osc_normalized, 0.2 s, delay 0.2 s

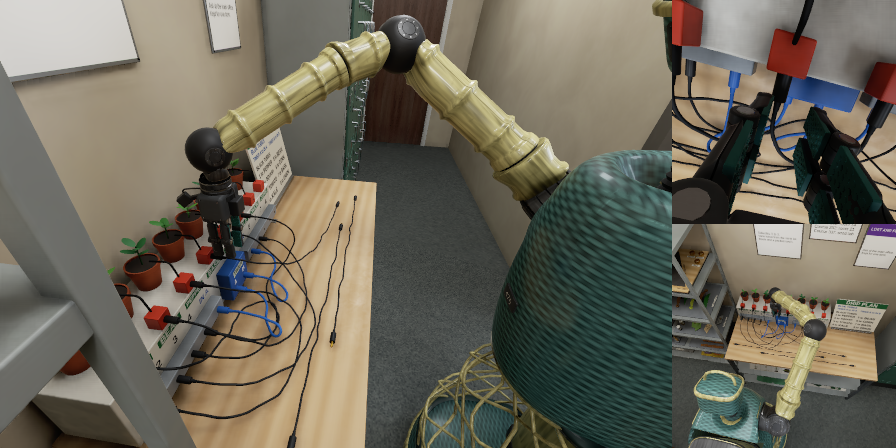R 827 -36 200, 0 0 -100, 2 -100 0, 30. Base. Camera 487 494 652, 13 -82 -55, -98 -17 3

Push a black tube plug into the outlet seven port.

[-0.094, -0.323, -0.008, -0.004, 0.011, -0.235, 0.33, 0.000, 0.000, 0.000]
